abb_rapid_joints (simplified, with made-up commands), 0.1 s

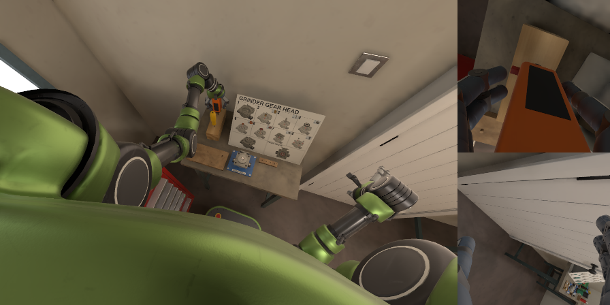R joints 31 -10 130 0 -110 0, 436 -432 242, 66 -39 -64, 55 -33 77, 126, tips 0 -75 146, 12 74 147, -12 74 147. L joints 14 30 65 40 -90 98, 653 295 141, 0 0 -100, 35 -94 0, 57, tips 0 38 146, 12 -37 147, -12 -36 147. Torso joints 755. Base. Head 20 66. Camera 90 21 918, 38 14 -91, 34 -94 0
T_ROB_R: MoveAbsJ [30.9,-10.2,130.3,-0.1,-110.0,-0.1], v10, fine, tool0;
T_ROB_R: g_MoveTo 126.1;
T_ROB_R: Set_thumb [0.0,-74.9,145.6];
T_ROB_R: Set_index [11.5,73.7,146.7];
T_ROB_R: Set_middle [-11.5,73.7,146.7];
T_ROB_L: MoveAbsJ [14.5,29.9,65.5,39.9,-90.3,97.8], v10, fine, tool0;
T_ROB_L: g_MoveTo 56.9;
T_ROB_L: Set_thumb [0.0,37.7,145.9];
T_ROB_L: Set_index [11.5,-36.6,146.8];
T_ROB_L: Set_middle [-11.5,-36.2,147.1];
Set_torso [755.4];
Set_base [0.0,0.0,0.0];
Set_head [20.1,65.9];

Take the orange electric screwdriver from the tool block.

T_ROB_R: MoveAbsJ [30.8,-10.2,130.2,-0.1,-110.0,-0.1], v10, fine, tool0;
T_ROB_R: Set_index [11.5,73.6,146.8];
T_ROB_R: Set_middle [-11.5,73.6,146.8];
T_ROB_L: MoveAbsJ [14.4,29.9,65.0,39.9,-89.8,97.4], v20, fine, tool0;
T_ROB_L: g_MoveTo 56.4;
T_ROB_L: Set_thumb [0.0,37.4,145.8];
T_ROB_L: Set_index [11.5,-36.5,146.7];
T_ROB_L: Set_middle [-11.5,-35.9,147.1];
